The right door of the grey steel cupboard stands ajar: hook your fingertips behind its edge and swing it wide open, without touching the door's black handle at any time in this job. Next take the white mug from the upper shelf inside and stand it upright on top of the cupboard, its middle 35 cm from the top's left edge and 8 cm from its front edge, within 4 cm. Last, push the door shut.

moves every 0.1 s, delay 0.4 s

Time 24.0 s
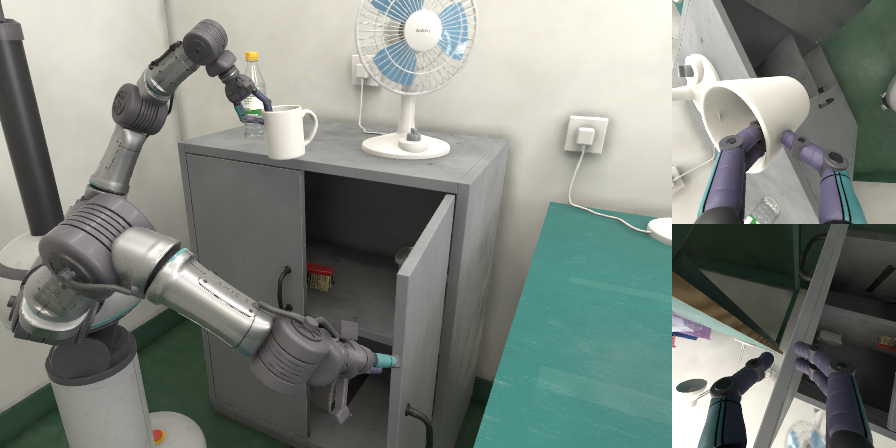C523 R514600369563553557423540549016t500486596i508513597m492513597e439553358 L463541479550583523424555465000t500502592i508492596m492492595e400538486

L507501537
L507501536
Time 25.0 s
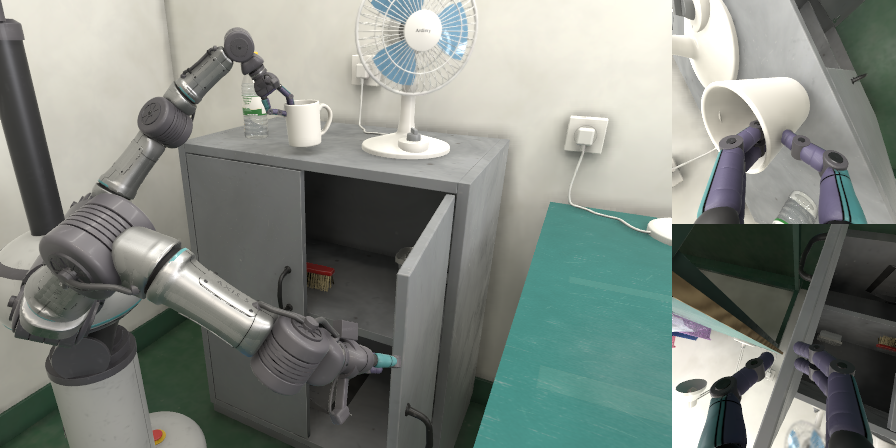C523 R514600369563553557423540549016t500486596i508513597m492513597e439553358 L471544513550583523424555465000t500502592i508492596m492492595e409546493

Li500526478
L500498499
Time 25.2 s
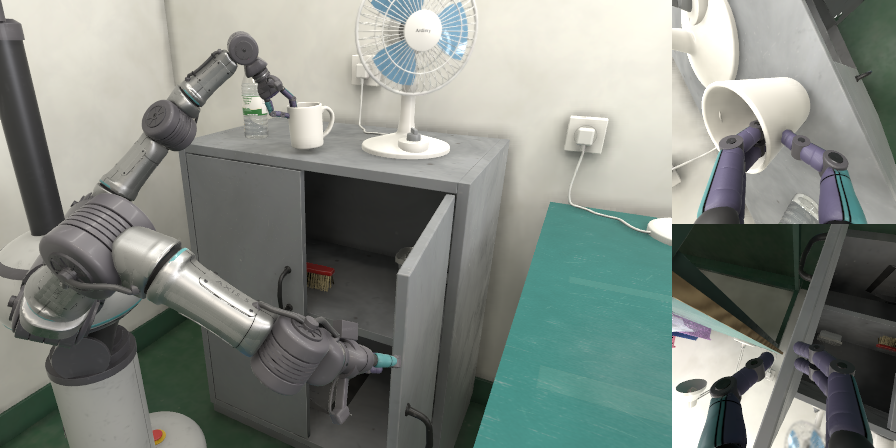C523 R514600370563553557423540549016t500486596i508513597m492513597e439553358 L472545516550583524425556465000t500502592i508492596m492493595e411547493

hold
hold
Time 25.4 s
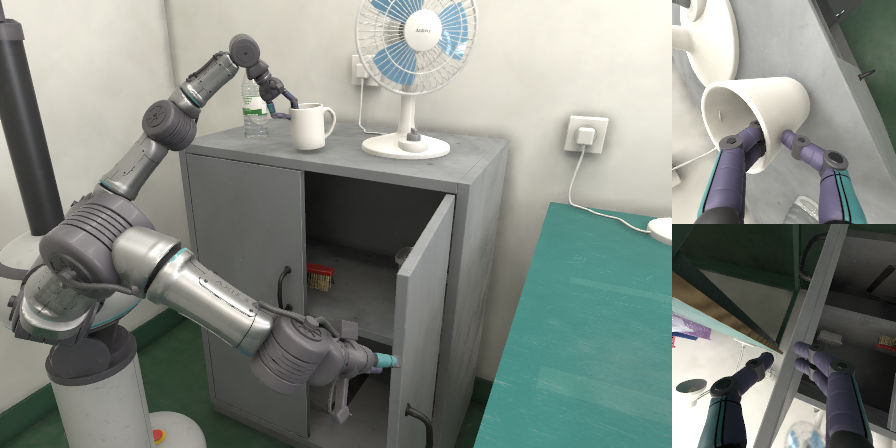C523 R514600370563553557423540549016t500486596i508513597m492513597e439553358 L472546517551583524425556465000t500502592i508492596m492493595e411547495

L499500500499500500500
L498502499499500501500
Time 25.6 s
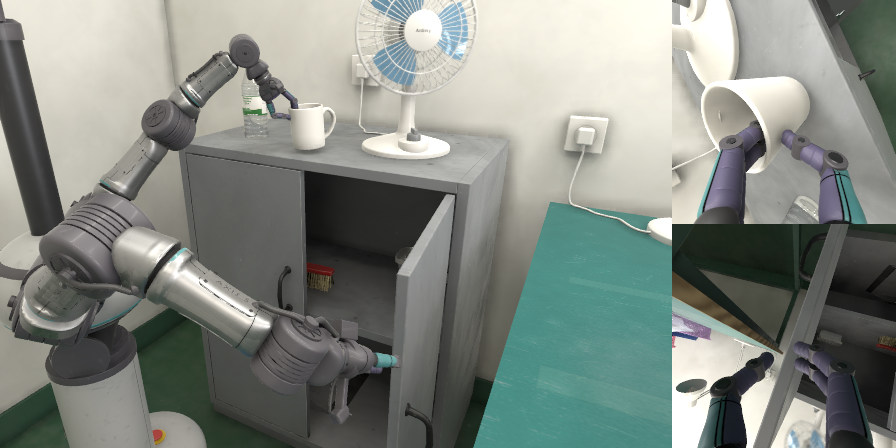C523 R514600369563553557423540549016t500486596i508513597m492513597e439553358 L472546517551583524425556465000t500502592i508492596m492493595e410547495

L498502499499500502500
L498501499
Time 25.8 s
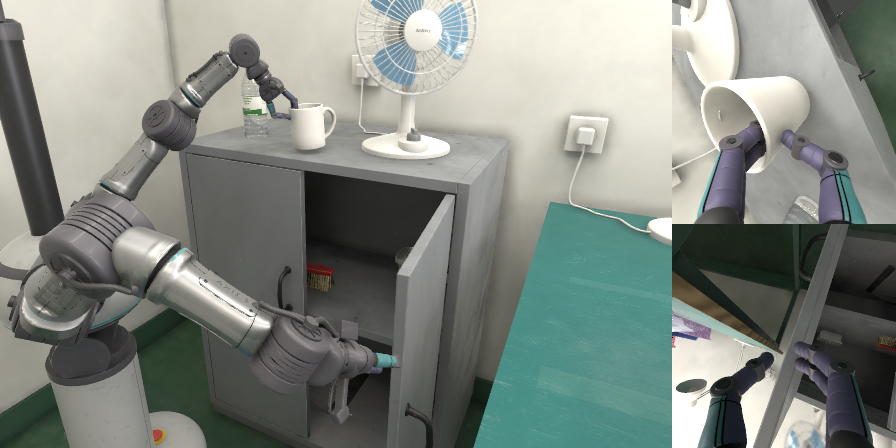C523 R514600369563553557423540549016t500486596i508513597m492513597e439553358 L472546517551583524425556465000t500502592i508492596m492493595e411547495

L499502499500500501500
L498502499499500502500
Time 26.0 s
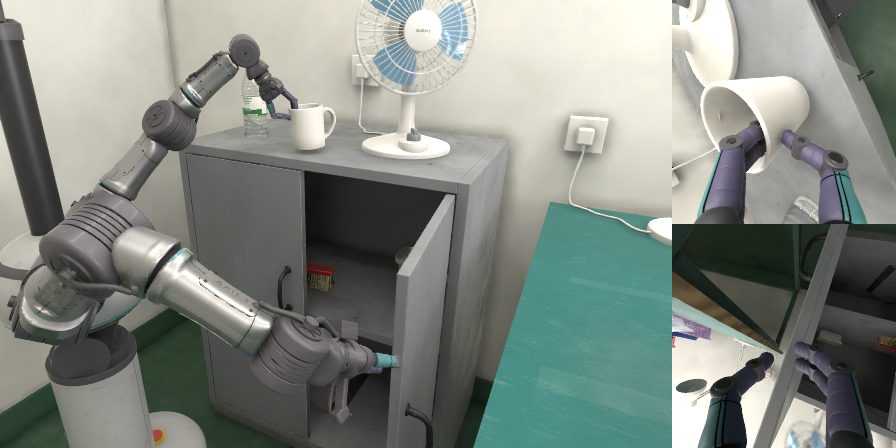C523 R514600369563553557423540549016t500486596i508513597m492513597e439553358 L472546517550583523425555465000t500502592i508492596m492493595e411547495

L498502499
L499502499500500501500
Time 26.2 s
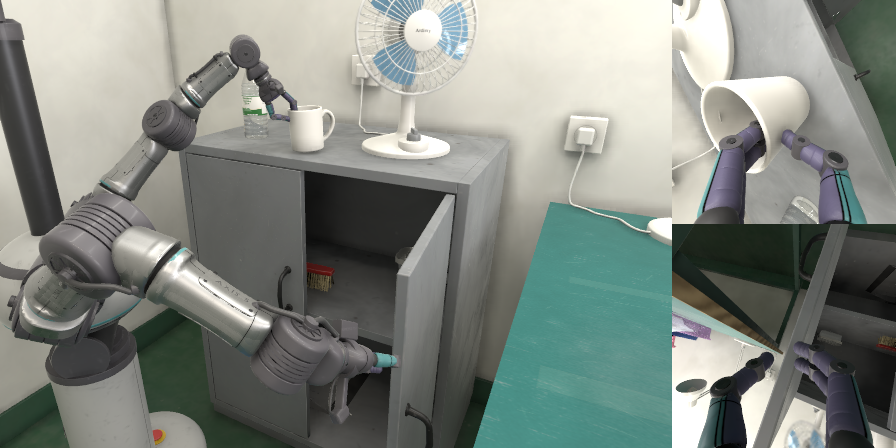C523 R514599370563553557423540549016t500486596i508513597m492513597e439553358 L472547516549584523424554464000t500502592i508492596m492493595e411547495

L499501500500500501500
hold
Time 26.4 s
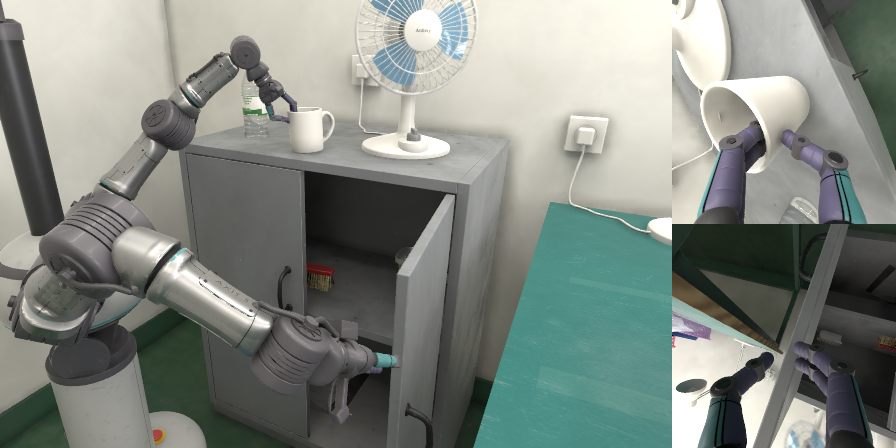C523 R514599370563553557423540549016t500486596i508513597m492513597e439553358 L471548516548585522423553464000t500502592i508492596m492493595e410547496

hold
hold
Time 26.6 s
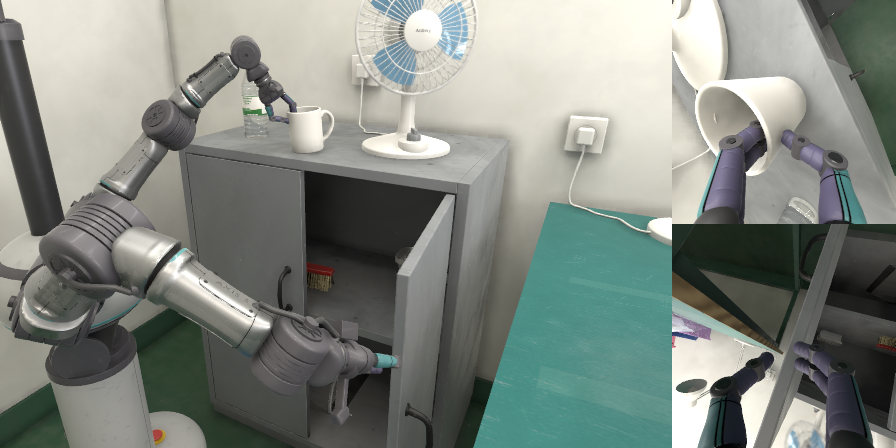C523 R514600369563553557423540549016t500486596i508513597m492513597e439553358 L471548516547586522422552464000t500502592i508492595m492493595e410547496

L500499500
hold
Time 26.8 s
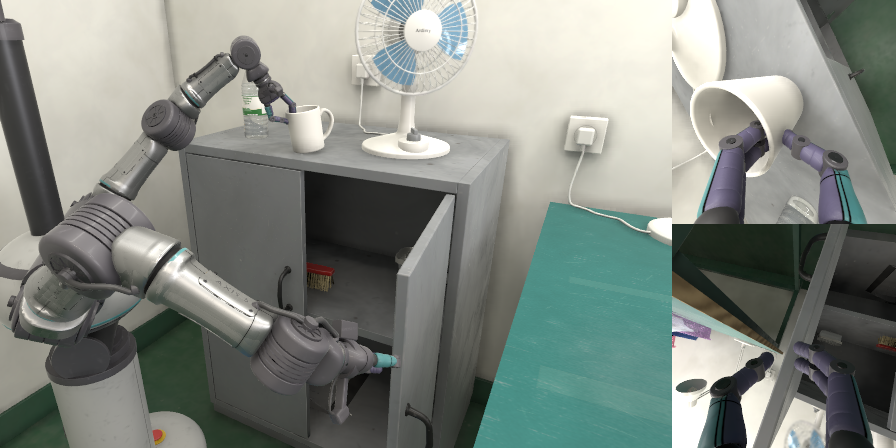C523 R514600369563553557423540549016t500486596i508513597m492513597e439553358 L471548516546586522422551464000t500503592i508492595m492493595e410547496

hold
L499499500
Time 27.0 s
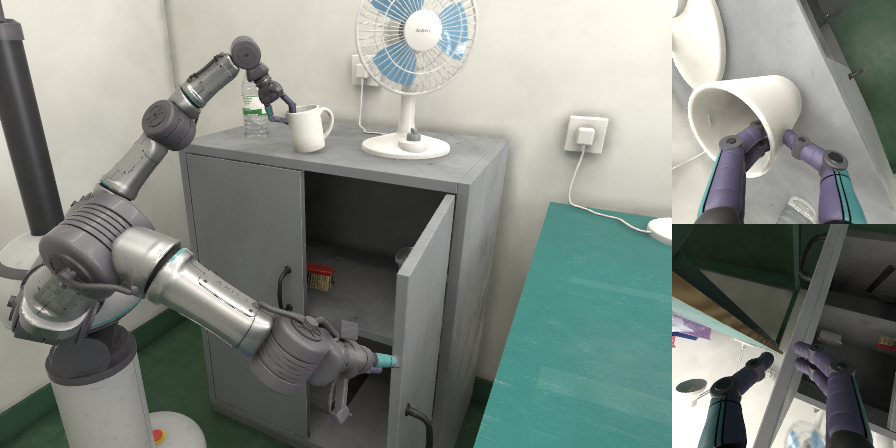C523 R514600369563553557423540549016t500486596i508513597m492513597e439553358 L471548516546586522422551464000t500503592i508493595m492493595e410547495

hold
hold
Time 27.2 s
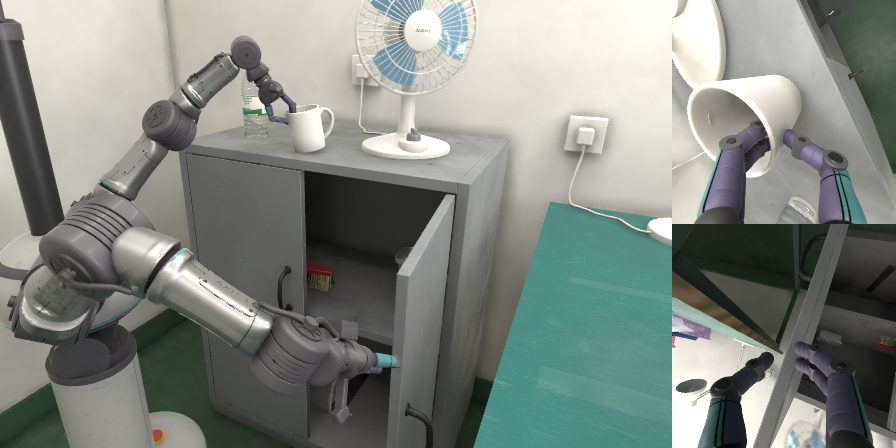C523 R514600369563553557423540549016t500486596i508513597m492513597e439553358 L471548516546586522422551464000t500503592i508493595m492493595e411548495

L500499500
hold
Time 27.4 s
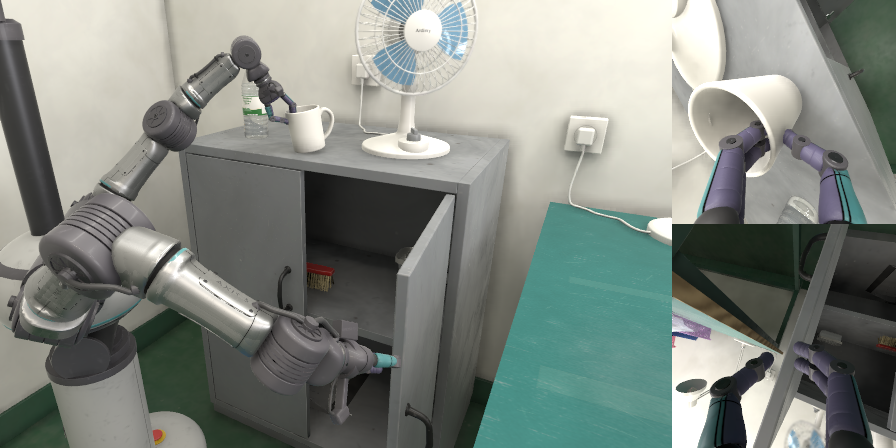C523 R514600369563553557423540549016t500486596i508513597m492513597e439553358 L471548516546586522422551464000t500503592i508493595m492493595e411548495

L500500500t500487492i500519487m500517489
L500501500t500496498i500506497m500506498
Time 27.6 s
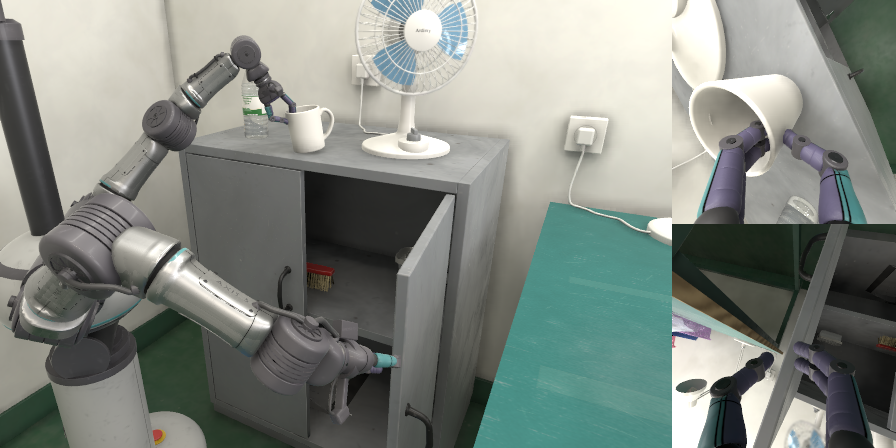C523 R514600369563553557423540549016t500486596i508513597m492513597e439553358 L471548516546586522422551464000t500503592i508493595m492493595e411548495

L501501500500500499500t500501500i500499500m500499500
L501501501
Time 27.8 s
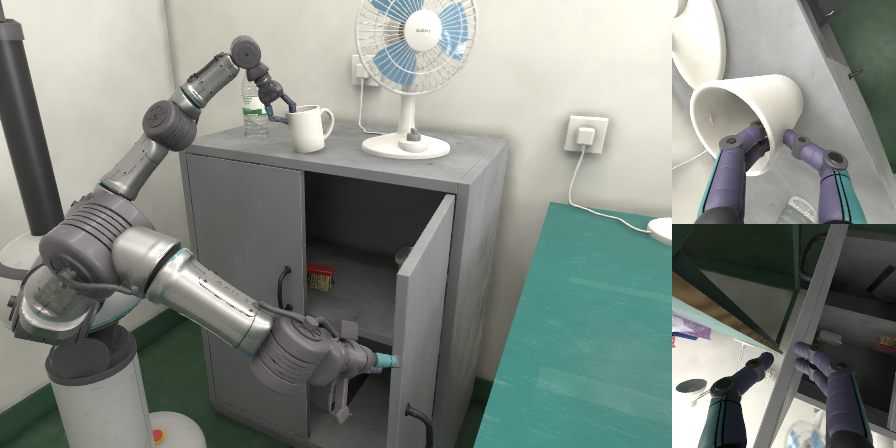C523 R514599369563553557423540549016t500486596i508513597m492513597e439553358 L471548516546586522422551464000t500503592i508493595m492493595e411548495

L502500501501500498500m500501499
L502500501501500497500
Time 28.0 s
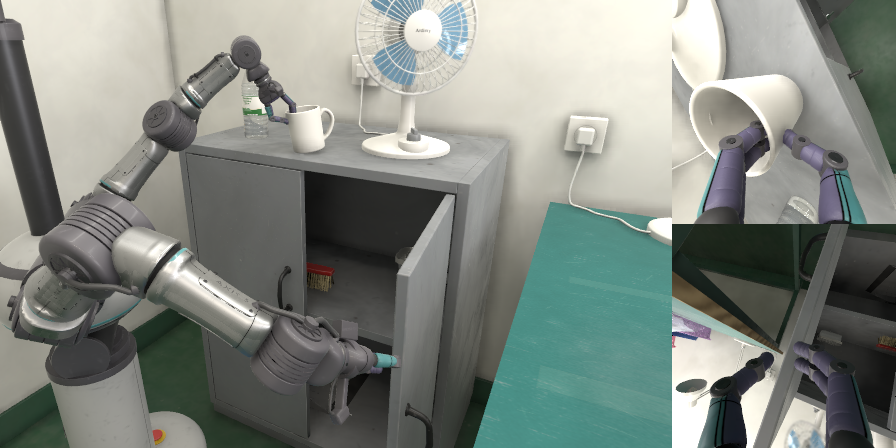C523 R514599369563553557423540549016t500486596i508513597m492513597e439553358 L471548516546586522422551464000t500503592i508492595m492493595e411548495

L502499501501500497500t500502500i500500499m500500499
L502498501501500497500t500508502i500496500m500495500
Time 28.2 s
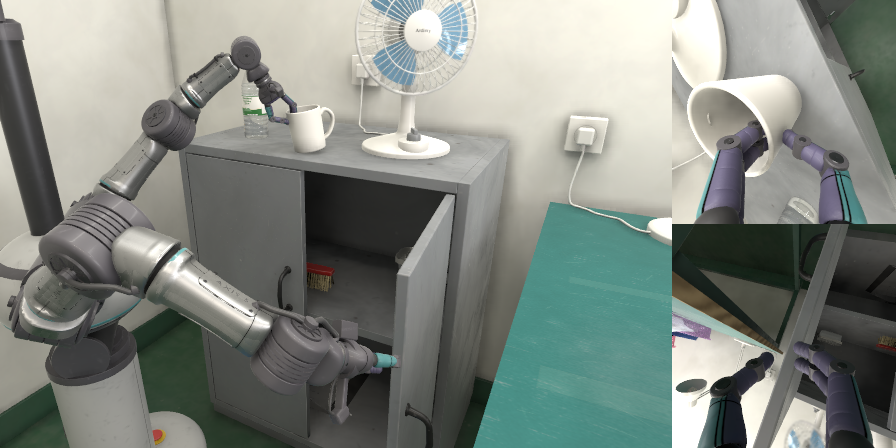C523 R514599369563553557423540549016t500486596i508513597m492513597e439553358 L471548516547586522422551464002t500503592i508490596m492491596e410547496

L502497501501500497500i500498500m500498500
L501495501502500497500t500509502i500495500m500495500
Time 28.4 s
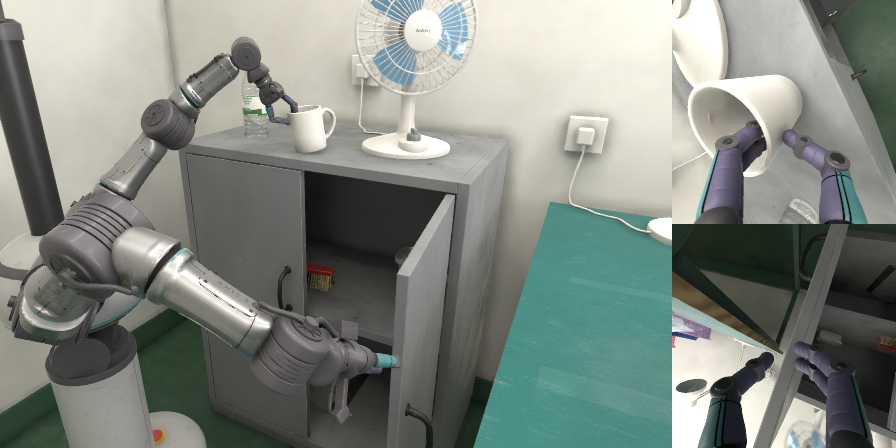C523 R514600369563553557423540549016t500486596i508513597m492513597e439553358 L472548516548585523423553464003t500504592i508489596m492490596e410547496

L501494501502500496500t500506502i500497501m500497501
L500492500502500495500t500508502i500494501m500494501
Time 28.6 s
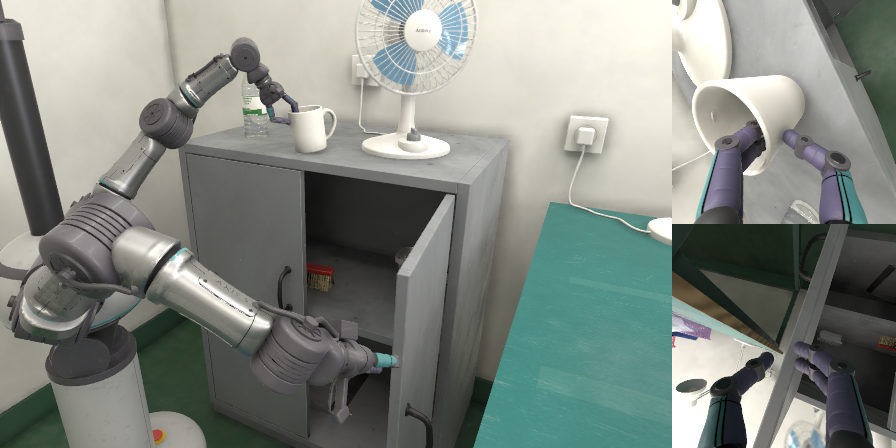C523 R514600369563553557423540549016t500486596i508513597m492513597e439553358 L472548516550584523424555465005t500505592i508489596m492489596e408547498

R501499500501500500500i500499500 L499490500502500495500t500505502i500497501m500497501
R504496501504501501500t500501500 L498489499503500495500t500507501i500494501m500494501
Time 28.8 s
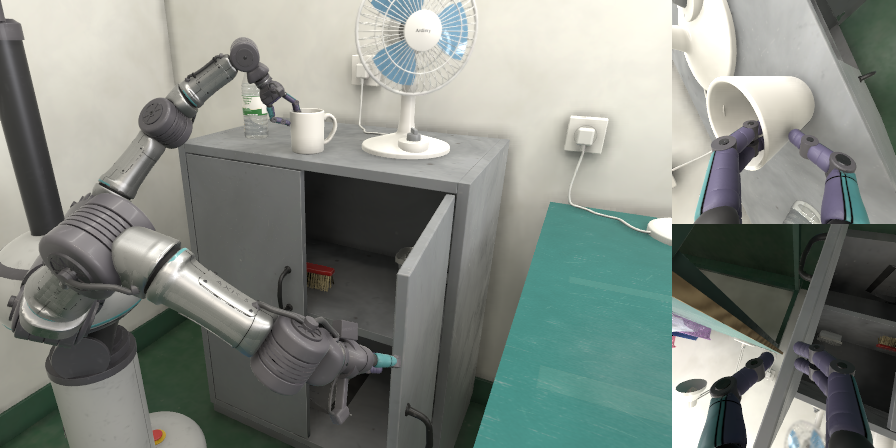C523 R514599369563553557423540549016t500486596i508513597m492513597e439553358 L473548517552582524426557465012t500510594i508487596m492487596e408547498

R509492503507503502500 L496489498503500495500t500502500i500498500m500498500
R514488504511504503500 L492489497502500495500t500505500i500495500m500495500
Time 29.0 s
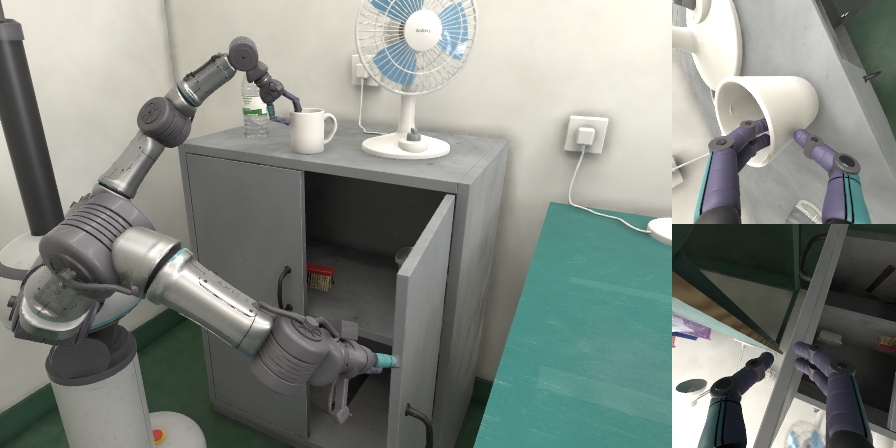C523 R514600369563553557423540549016t500486596i508513597m492513597e439553358 L473546517554580525427560466018t500514595i508485596m492485596e407546498

R517486504514505504500 L488489495502500495500t500501500i500499500m500499500
R519484504516506504500 L480490491502500496500t500504500i500496500m500496500
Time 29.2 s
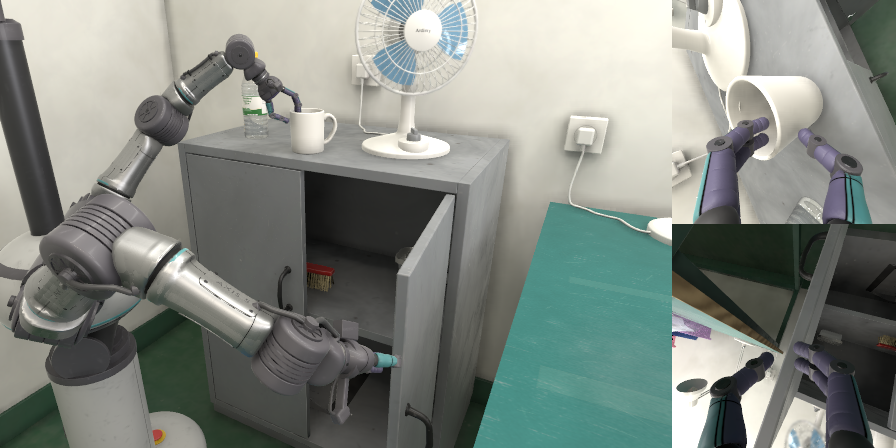C523 R515599369563552557423539550016t500486596i508513597m492513597e439553357 L473544517557578526429563467024t500518596i508482597m492482597e406546499

R520482505517506504500 L472491487502500496500t500502500i500498500m500498500
R521483505517506504500 L464492484502500496500t500505500i500495500m500495500e462495514
